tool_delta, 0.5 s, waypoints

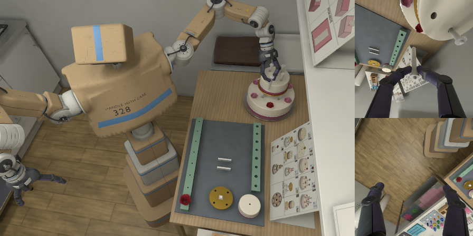R -556 835 329, 0 100 0, 88 0 48, 126, tips 0 -74 146, 0 74 147. L 352 1002 925, 15 85 -50, 95 1 30, 7, tips 0 13 145, 0 -10 146. Base. Camera 1322, -9 81 58, 99 11 0

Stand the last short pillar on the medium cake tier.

R500500500500500500500 L557546453496500495493t500490496i500513494 B500500500
